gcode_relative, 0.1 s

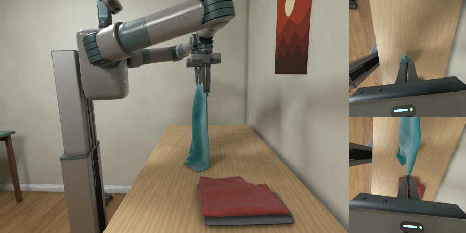R 505 -77 1201, 1 0 -100, 99 -13 1, 5. L 515 161 1198, 0 -1 -100, 100 -5 0, 5. Base. Camera 264 -1111 1276, 8 98 -18, 99 -9 -4

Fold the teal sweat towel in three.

T1 G91 G1 X-3.9 Y1.4 Z17.0 A-0.1 B-0.1 C-0.6 S4.2
T2 G91 G1 X-0.8 Y1.4 Z16.4 A0.4 B0.2 C-1.0 S0.4
